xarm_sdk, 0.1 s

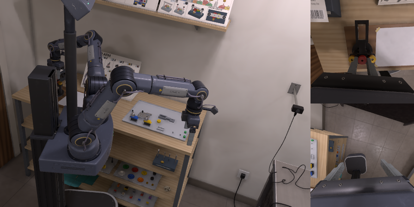R 527 -189 360, 0 0 -100, 0 -100 0, 110. L -280 604 150, 0 0 -100, 89 -46 0, 26. Base. Camera 272 -1218 1136, 7 85 -52, 99 -1 13
right.set_servo_cartesian([527.4, -188.6, 359.6, 179.9, 0.0, -0.1])
right.set_gripper_position(850)
left.set_servo_cartesian([-280.3, 603.8, 149.5, 180.0, 0.2, 62.7])
left.set_gripper_position(198)
base.move(0.0, 0.0, 0.0)

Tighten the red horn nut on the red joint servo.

right.set_servo_cartesian([527.6, -188.3, 359.6, 180.0, 0.0, -0.1])
left.set_servo_cartesian([-279.6, 604.1, 148.9, 180.2, 0.0, 60.0])
left.set_gripper_position(108)
base.move(0.1, 0.0, 0.0)
